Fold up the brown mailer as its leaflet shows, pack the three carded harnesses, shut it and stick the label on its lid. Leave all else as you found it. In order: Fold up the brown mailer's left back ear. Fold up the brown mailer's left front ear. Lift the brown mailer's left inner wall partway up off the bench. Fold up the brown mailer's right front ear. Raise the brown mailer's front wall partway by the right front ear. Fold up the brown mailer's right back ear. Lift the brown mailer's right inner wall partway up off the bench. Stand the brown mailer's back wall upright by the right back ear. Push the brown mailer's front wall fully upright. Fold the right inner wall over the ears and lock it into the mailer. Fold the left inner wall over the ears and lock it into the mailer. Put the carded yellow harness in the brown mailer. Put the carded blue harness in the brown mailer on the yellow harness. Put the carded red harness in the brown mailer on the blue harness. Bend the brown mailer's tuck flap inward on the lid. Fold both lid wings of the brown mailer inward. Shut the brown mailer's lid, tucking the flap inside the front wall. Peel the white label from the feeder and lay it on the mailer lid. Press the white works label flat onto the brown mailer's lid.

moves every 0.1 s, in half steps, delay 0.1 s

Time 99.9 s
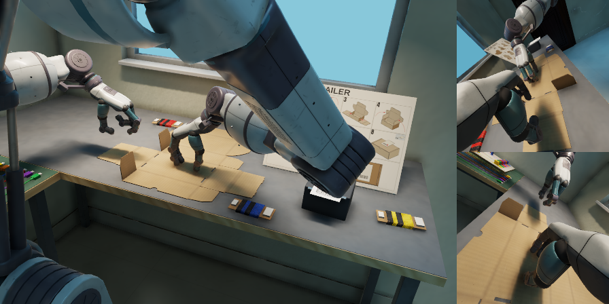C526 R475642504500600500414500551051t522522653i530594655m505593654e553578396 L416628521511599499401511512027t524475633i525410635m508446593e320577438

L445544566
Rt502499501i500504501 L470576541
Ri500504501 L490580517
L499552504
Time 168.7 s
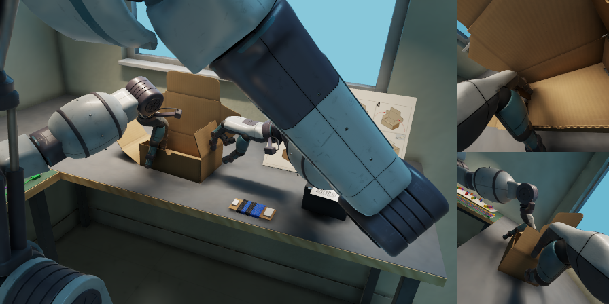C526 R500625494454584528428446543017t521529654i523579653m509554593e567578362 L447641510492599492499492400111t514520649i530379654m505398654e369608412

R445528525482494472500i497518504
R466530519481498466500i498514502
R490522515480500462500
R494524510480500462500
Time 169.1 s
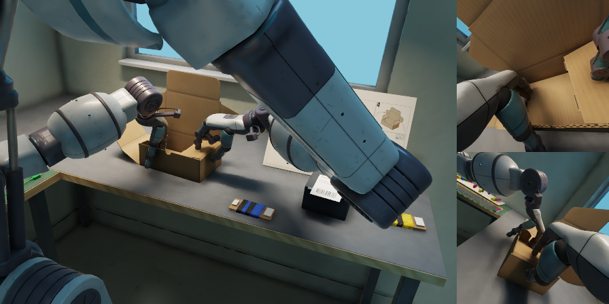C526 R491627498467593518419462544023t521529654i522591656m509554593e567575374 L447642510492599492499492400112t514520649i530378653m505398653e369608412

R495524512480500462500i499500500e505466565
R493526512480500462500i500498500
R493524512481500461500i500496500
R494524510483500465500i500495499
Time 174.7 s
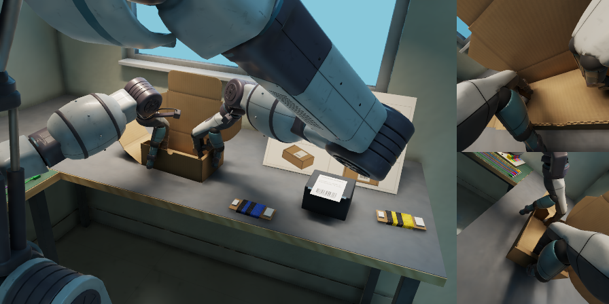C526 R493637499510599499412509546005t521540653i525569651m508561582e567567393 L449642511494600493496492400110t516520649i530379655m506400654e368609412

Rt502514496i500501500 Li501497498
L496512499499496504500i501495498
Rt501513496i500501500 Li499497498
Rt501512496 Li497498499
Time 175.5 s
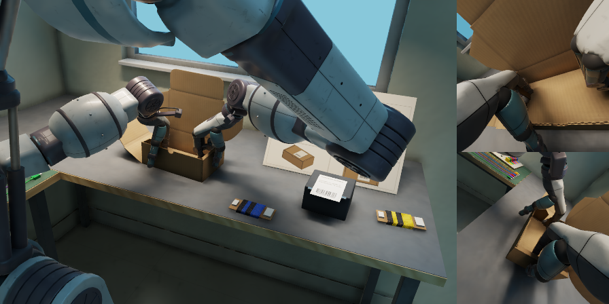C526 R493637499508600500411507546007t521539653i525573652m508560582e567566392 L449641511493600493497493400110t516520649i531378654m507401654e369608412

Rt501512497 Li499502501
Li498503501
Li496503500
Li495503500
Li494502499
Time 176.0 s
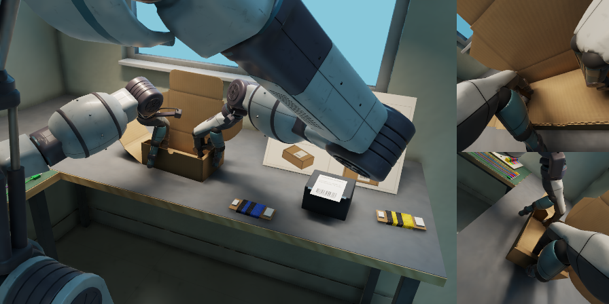C526 R493637499507600500412507546008t521539654i525573652m508560582e567566392 L448642511493600493497493400109t516520649i531379655m507401654e368608412

hold
hold
R502508499496504499500t502515495i500496498m501497500
R502508501492506492500t503525492i502487495
R501510502489504480500t504530488i503482492
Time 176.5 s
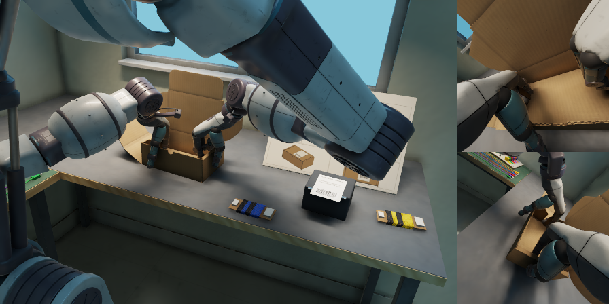C526 R493637499509600498412509547006t521539653i525572652m509560582e567566393 L448642511494600493497493400109t516520649i530380654m507401654e368608412

R499510502486502473500t504530488m500497500
R497510503488500472500t504532488i502488495 L496510499
R496510501490500478500m500498499
R498508499494500487500t504530489m500498498
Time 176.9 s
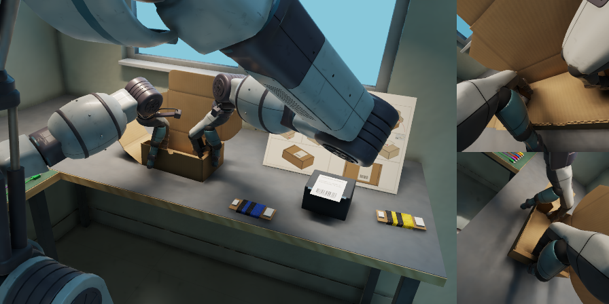C526 R493637499527596490416529546000t521544652i526567650m509558581e563564401 L448642511494600493497493400109t516520649i530380654m507401654e368608411

R499508498497500495500t504529489i503486495
R501508498
hold
hold
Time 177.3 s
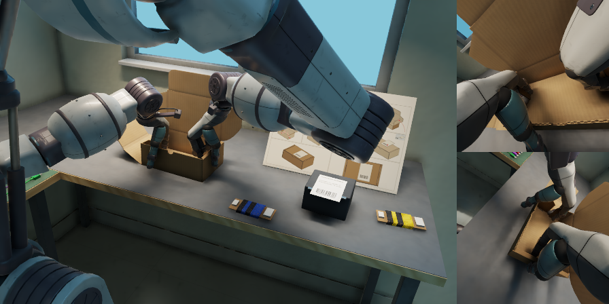C526 R494637499530595489417532546000t522544653i527567650m509556579e562564403 L448642511494600493497493400109t516520649i530380654m507402654e368608411

R503506495503500510500
R506504492508500523500 L498510499
R508502492511500532500
R510504491511500532500 L498512499
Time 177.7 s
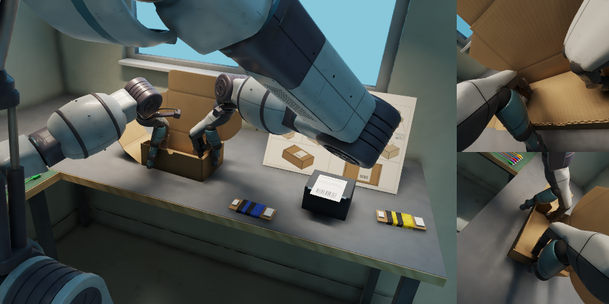C526 R493637499521598492414522547000t521544653i527567651m509557578e564565400 L448642511494600493497493400109t516520649i530380654m507402654e368608411

R513510493513502532500t504529488i501485493 L498514501
R513518494513502532500i501486494 L496516501
R515528494t504532487i501488494m500497500 L496518501i501499501
R517536493502502516500 L496522499i501501501
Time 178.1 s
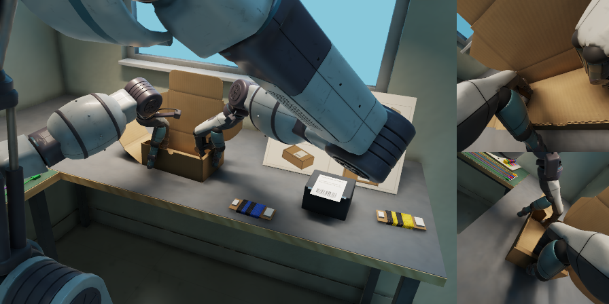C526 R493636499503600500412503547001t521540654i526563650m509559579e567567391 L448642511494600494496493400109t517520649i530380654m507402654e368608411

R517544493i502490495m500497500 L496524499i500501501
R519552493 L496526501i498501501
R521558492 L496526501i495501500
R521562492m500497500 L496528501i494501499
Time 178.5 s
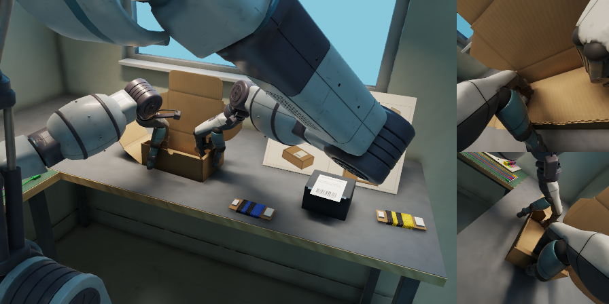C526 R493636499504600501412503547001t521539654i526563649m509559579e566567391 L448642511494600494497494400108t517519649i532380656m508402653e369608411

R504506507498500501500 L504506507498500501500
R506508507 L504502509
R505508509 Li499501500
hold
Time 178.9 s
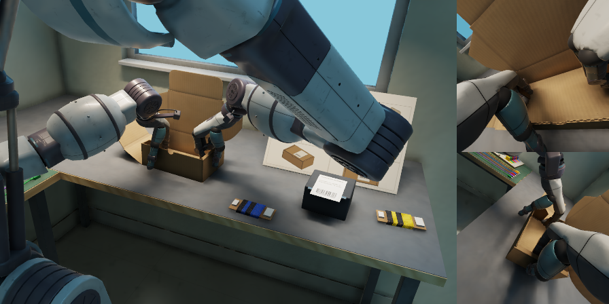C526 R493637499508600499412508546000t521541653i526564649m509558577e566567393 L449642511495600494495493400108t516519649i529379655m507403653e368608411

L501504502
Li499500500m501504499
Li498499500m501507498
Li497499500m501509498
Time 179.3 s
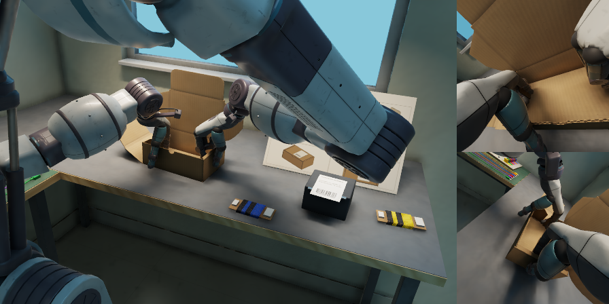C526 R494636500506600500412506547000t521541653i526564650m509558577e567567392 L449642512494600494496494400107t516519649i531379655m507404653e369608412

hold
L499508496501498502500
hold
Li499501499
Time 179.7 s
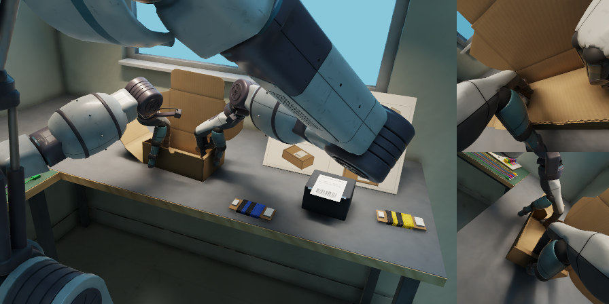C526 R494636500506600500412505547000t521541653i526564650m509558577e567567392 L449642512495600494496494400105t516519649i530379655m507409652e369608412

Li498500499
hold
Li496499499m501502500
Li495499500
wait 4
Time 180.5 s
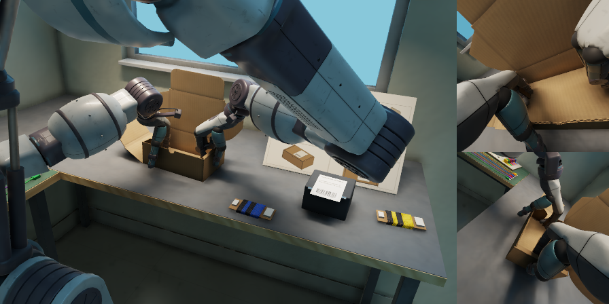C526 R494636500506600500412505547000t521541653i526564650m509558577e566567392 L449642512495600494496494400105t516519649i530379655m508410652e368608411

R500508500
R502506499501502510500
R506504500502504516500
R508506500502504516500
R508510500504502514500 L500510500
R508520498 L498514501
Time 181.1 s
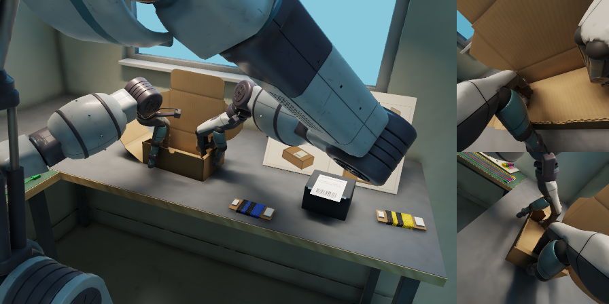C526 R494636500501600500412501548000t521541653i526564650m509558578e567567390 L449641512495600494496494400105t516519649i530379655m508410652e368608411

R508528498 L498518501
R508536498 L498520499
R508544498 L498522501i500501500
R510546497
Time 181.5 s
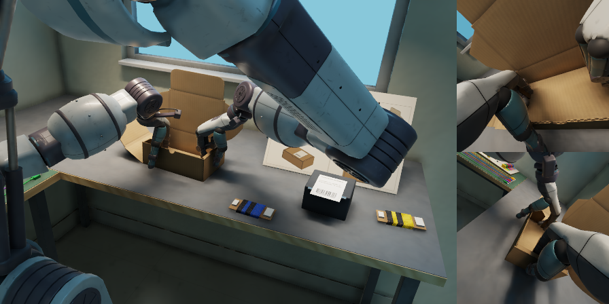C526 R494636500501600502412499547000t521540654i526564650m509558577e567568390 L449642512495600494496494400105t517519649i530379655m508409652e369608411

Li499501500
Li497502500
Li495502500
Li494503500
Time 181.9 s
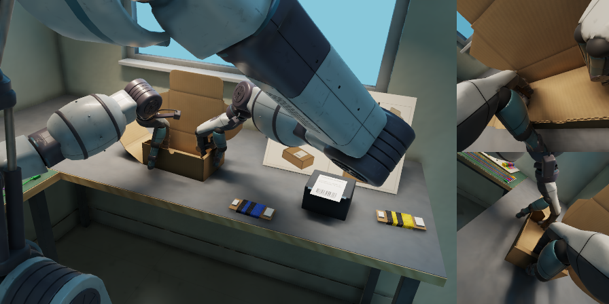C526 R494636500502600502412501547000t521540654i526563650m509558577e566568391 L449643512495600494496494400105t517519649i532379654m508409652e369608411

R512546497t503530489i501493497
R512552497t503528490i501496498
R513556494t502526491i500497499
R513558494499502513500t502525492i500499499
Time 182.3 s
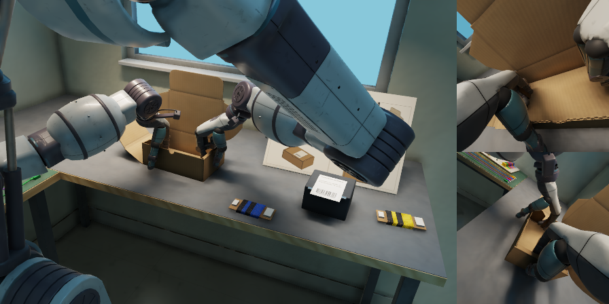C526 R493637500502600502412501547001t521539654i526563650m509558577e566568391 L449643512495600494496494400105t516519649i530378654m508409652e369608411

R513560494t502524493i500499500
R504506507500500500500t502523493i500499500 L504506507498500501500
hold
hold
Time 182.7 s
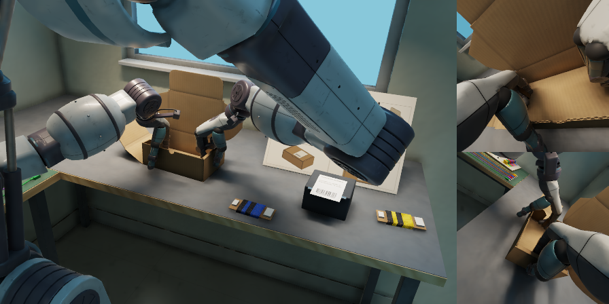C526 R494637500506600501412505546000t521541653i526566651m509558578e566568391 L449642512496600493495493400104t516519649i529379654m507410652e369608411

Li501501501
R501508502500502508500 Lm501501500
Rt502520493
Rt502520494i500498499
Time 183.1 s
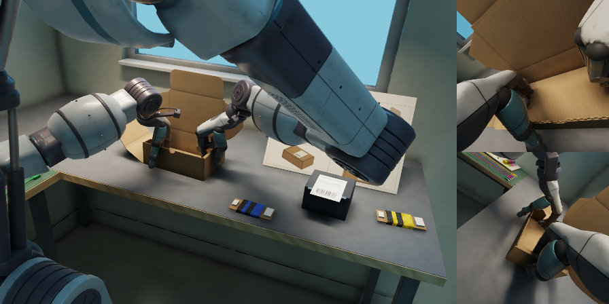C526 R494636501504600502412503547000t521541653i525566651m509558577e567568391 L449642513496600494495493400104t516519649i531379655m508410652e368608412

Li497501500
Rt502519494 Li496502500
hold
hold
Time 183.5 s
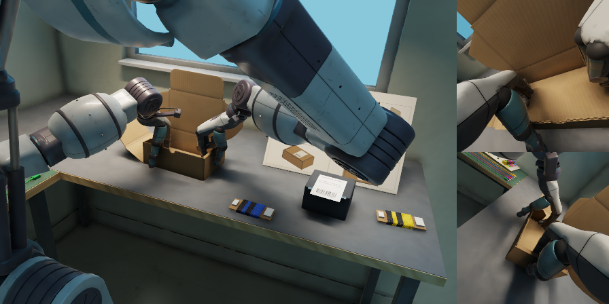C526 R494636501504600502412502547000t521541653i525567651m509558577e566567391 L449642513496600494495493400104t516519649i530379655m508410652e369608412

L499510496i499501500
Li498501499
hold
Li497501499
Li496501500
Li495501501
Ri500498499
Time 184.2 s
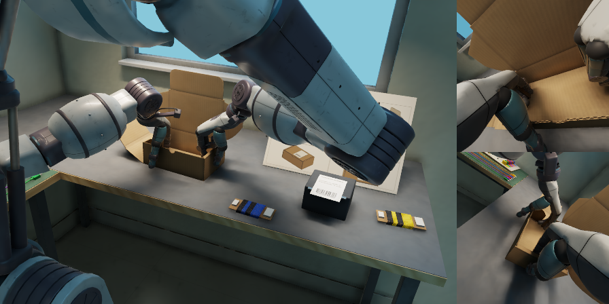C526 R494636501504600502412502547000t521541653i525567651m509558577e566567391 L449642513496600493495493400104t516518649i530379654m508410652e369608412

hold
Li500501500
Li501503500m500491500
Li500510501m501487501
Li499509501m501484503
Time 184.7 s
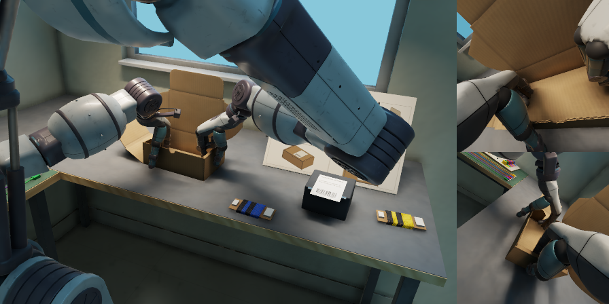C526 R494636501504600501412502547000t521541653i525567651m509558577e566567391 L449642513496600493495493400104t516518650i531379655m508409652e369608411

Lm502484502
Lt501500500i500504500m503484501
Lm504484500
Lm503484499
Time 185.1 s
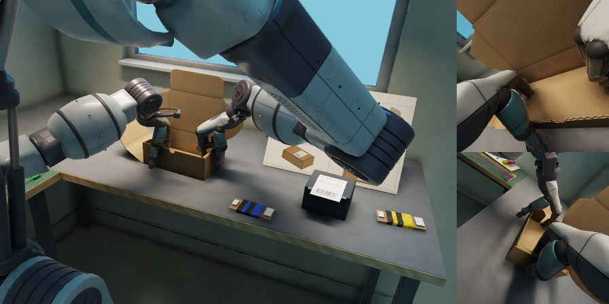C526 R494636501504600501412502547000t521541653i525567651m509558577e566567391 L449642513496600494496494400111t516518650i531383655m509389655e369608411

Lt501501500i500502500m502483499
hold
hold
hold
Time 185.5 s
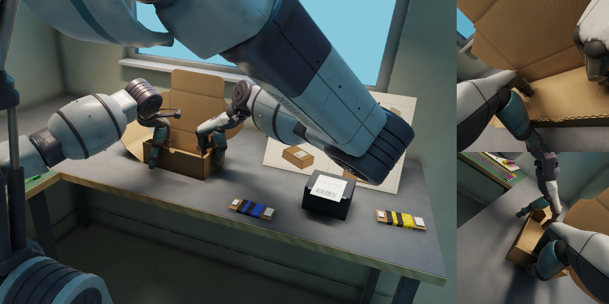C526 R494636501503600501412502547000t521541653i525567651m509558577e566567391 L449642512496600494496494400118t517519649i532384655m511377654e369608411

R499514498 L499480498
R501520498 L497452497
R501524498 L497428497i499502500m497494497
R501528498i500498499 L498422492i500503500m495495496
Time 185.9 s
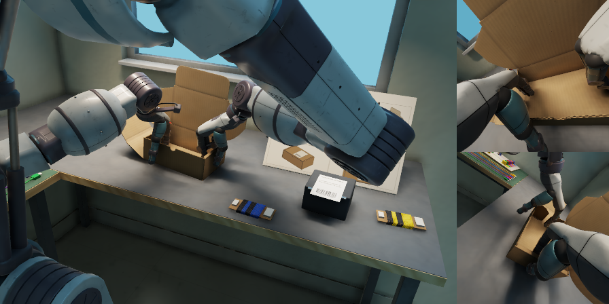C526 R495637501503600502412502547000t522543653i525567651m509557576e566568391 L449636512495600494496494400119t518519650i532386655m511370654e369608412

L497412488i500504500m494495495
L494412487500500500500i500504500m497497497e502492524
L496440493i500504500m502501499
Li500503500m502504503
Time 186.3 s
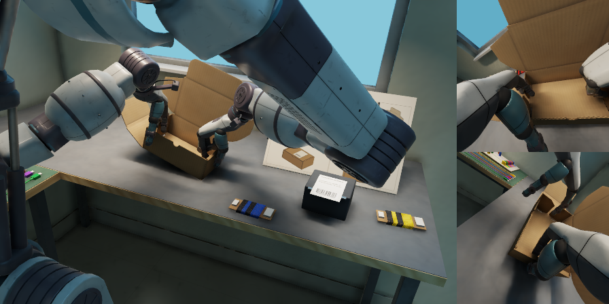C526 R495638501502600502412501547000t521544652i525569651m509556576e566568390 L448619509495600494496494400119t518519650i532390655m505365649e370607415

Lm501505505
Lm500504504
Lm500502503
hold
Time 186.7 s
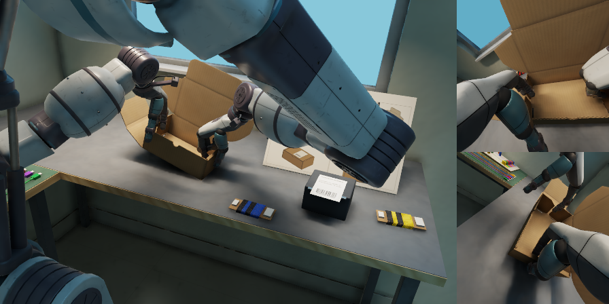C526 R495638501502600502412501547000t521544652i525569651m509557576e566568391 L448618509495600494496494400118t518519650i532392655m506370653e370606416

Li498502500m499494500
Li498514500m499492499
Li499513500
Li500512500m500496500
Li500511500
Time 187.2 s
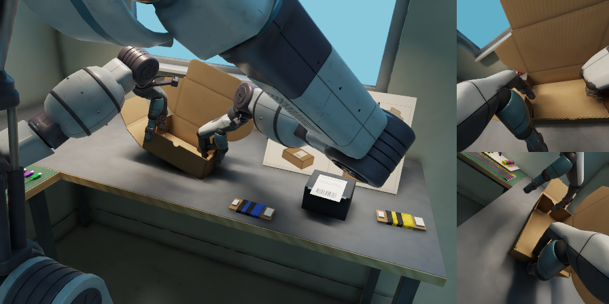C526 R495638501502600502412501547000t521544652i525569651m509557576e566568391 L448618509495600494496494400116t518519650i530403655m506363653e370606417

Li499511500
hold
hold
hold
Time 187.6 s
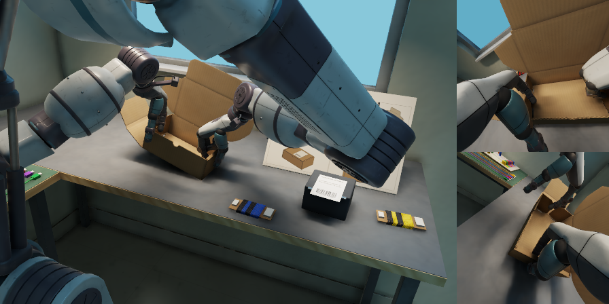C526 R495638501502600502412501547000t521544652i525569651m509557576e566568391 L448618509495600494496494400111t518519650i530415655m506361654e370606417

hold
R494520500497500495500
R490520501492500486500
R486520504490500480500
R486520504489500480500 L499502502
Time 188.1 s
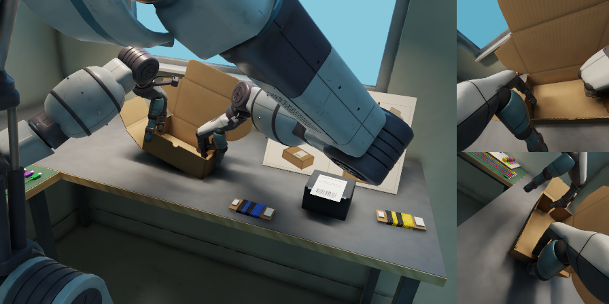C526 R495638501507600500412506547000t521545652i525569651m509557576e566567393 L448618509495600494496494400110t518519650i530416655m506361654e370606417

R488520503489500482500
R490522501492500484500
R492522500492500486500
R494520500493500489500
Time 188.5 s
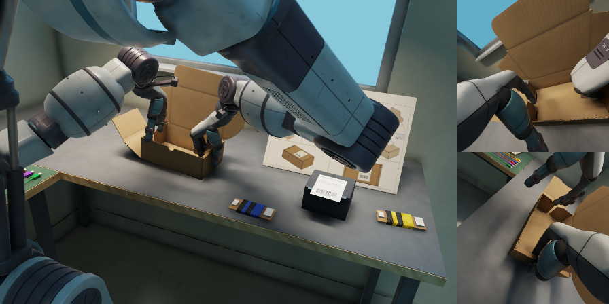C526 R493638502520598494414521547000t521544652i525569651m509557576e562566400 L448618509495600494496494400110t518519650i530416655m506361654e370606416

hold
hold
hold
R501514498t501512496i500497499m500499502 L490498509501512498500t504488504i495497500m500534499
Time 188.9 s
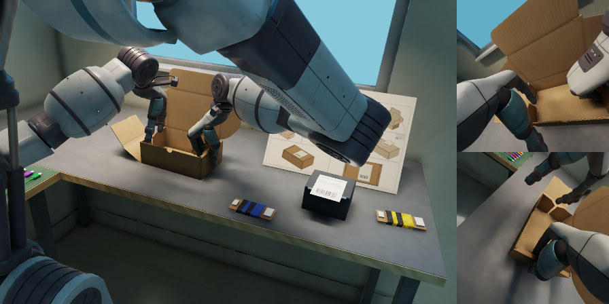C526 R493638502526596491415527546000t521544652i525569651m509557576e561565403 L448618509495600494496493400110t518519650i530416655m506361654e370606416

R501510498t500504499i500499500m500500501 L477494516504524493500t504485504i493497500m501579466
Rt500501500i500499500 L466492521506530490500t503483503m503577438
R499510498t500501500i500499500 L466490521506530490500t501487501i497499500
L468490519506530490500t500489499
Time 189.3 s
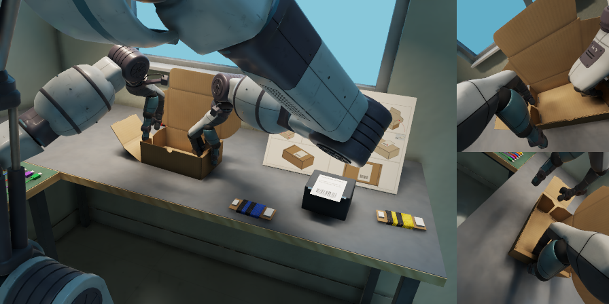C526 R492638502525596491415527546000t521543653i525570651m509557576e561566403 L445617511498600496483496402058t521504654i524417654m507435623e362605417

L468492519506530490500t500490500
Rt501502499i500501500m500499502 L467494517506530490500t500490500
Rm500499503 L468494519506530490500t500490500
L468496519506532490500t500489500
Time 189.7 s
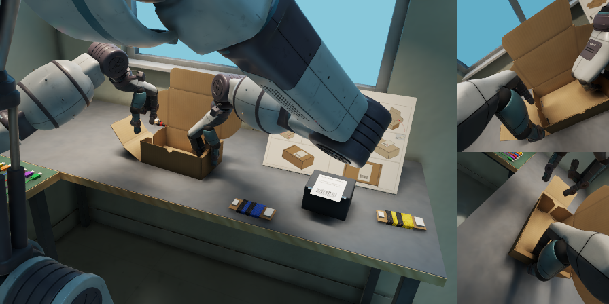C526 R492638502525596491415526546001t520542653i525570651m509557576e561566403 L439615515504600501463502407041t522491653i523414655m509446593e349602418

R500506500501498502500t501501500i498510503m500498517 L466496521506530490500t500489500
R499500502503498512500t501504499i498507502m500498515 L468496519506530490500t500489500
R500492506504496522500t502509498i500501501m500499508 L468498519506530490500t500499500i500501500
R503488503507498527500t502512497i501493498m500500496 L468500519504530491500t500494499i501507499m500500498
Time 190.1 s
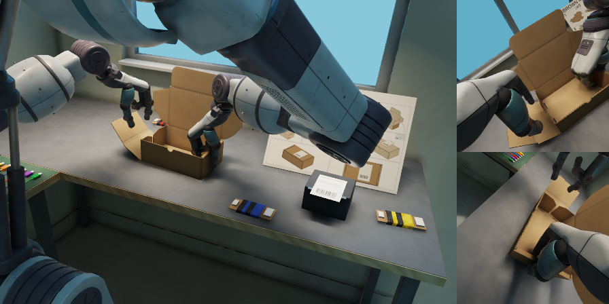C526 R492638502523597492414524545004t521541653i524578654m509554589e561566402 L433613519510599504444509417028t522478654i523414655m509446593e336596419

R504488501510500528500m500500496 L468502519504530491500t500499500i500499500m499500500
R505494497510500528500t499494501i499503502m500500503 L468502519506530490500t500495500m500500501
R505498497509500527500t498492501m500500504 L466504519506530490500t500497500i500499500m500500501
R503508497t497491501i499503502m500500505 L466506521504530491500t500491498i501508498m500500497
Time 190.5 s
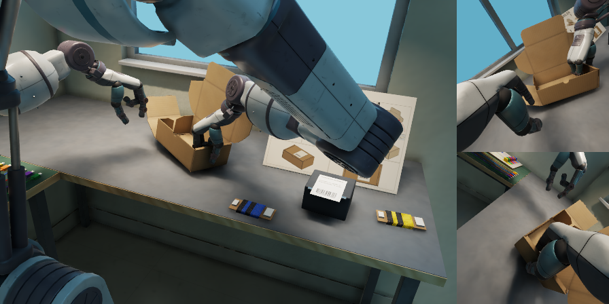C526 R492636503506600498411506545000t524545652i524575653m509555588e564567396 L427613523517598504429515431024t522474653i523415655m508446592e325590422

R500514500502500508500m499500504 L466508521504532491500t499498500i499499500m500499500
R498516501t498499500i500499500m499499504 L468510521506530490500m500500501
R501518498t498501500 L466510521506530490500
R503518497t499502500 L468512519504530491500t500501500i500498500
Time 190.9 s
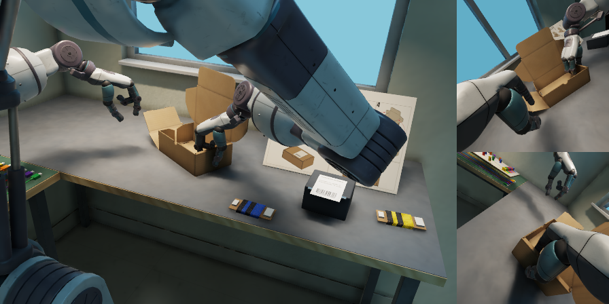C526 R492637503498600500411498545011t521535654i523578655m508555594e564569393 L421613528524597504417523449020t521470653i523415654m509445592e318583426

R503520497t499503500 L468512521504530491500
Rt500504499 L470514520506530490500
Rt500505499m501499501 L468516521506530492500
Rt500505499 L469516523504530493500
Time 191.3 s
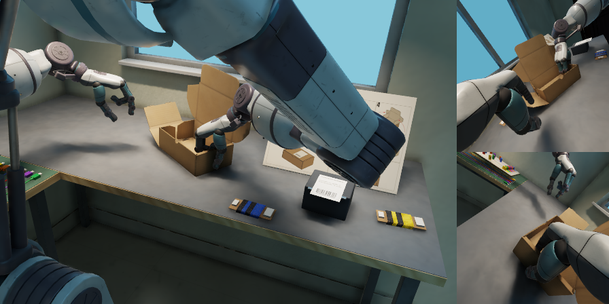C526 R493639503498600500411498545010t521535654i523577655m508555593e563570392 L415615531531595502410530468021t521471653i523413654m509446593e317581429

Rt500506499 L469514525504530493500
L471516522506532492500
Rt500506499 L470518520506532492500
Rt500507499 L471516522504530493500
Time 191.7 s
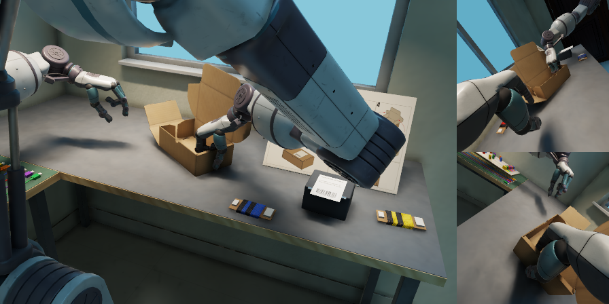C526 R493639503498600500411498545009t521536654i523577655m509554592e563570392 L409618535537593498408537489021t521471653i523413654m509446593e321580435

L469516523504530493500
Rm500500503 L469516523506530492500
Rt500507498 L473516522504528493500
Rt500508498 L483512515503518497500
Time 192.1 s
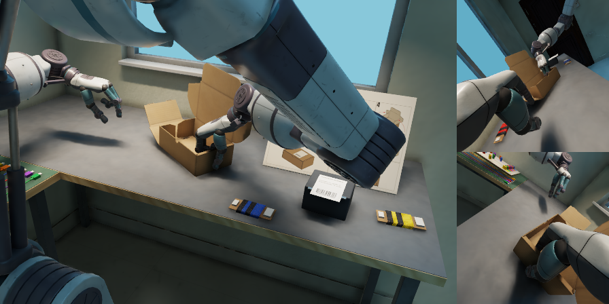C526 R493639503498600500411499545008t521537654i523577655m509554592e563570392 L403621539543590494410543510021t521471653i523413654m509446593e327577444

Rm499499503 L494504508500508500500
Rt500508498 L498502501
Rt500509498
Rm500499504
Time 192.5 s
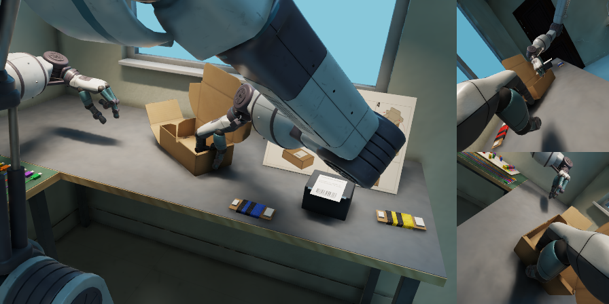C526 R493639503499600500411499545007t521538654i523577655m508554592e564570392 L401622541544589491412545518021t521471653i523413654m509446593e330576448

hold
Rt501509498
R498508501498502501500t501508498i500501500
R498506501495510495500t501506498i499503500
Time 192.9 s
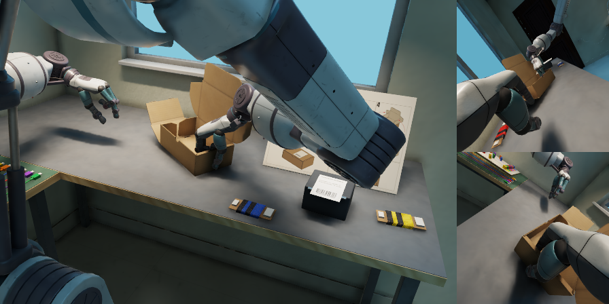C526 R493639503499600500411499545007t521538653i523577655m508554592e564570392 L400622541543590491412544518021t521471653i523413654m509446593e330576448

R497504503491520488500i500503500e501490512
R497502503490526484500t502505498
R495500503490526484500t501504498
R496498501488526485500t501503499
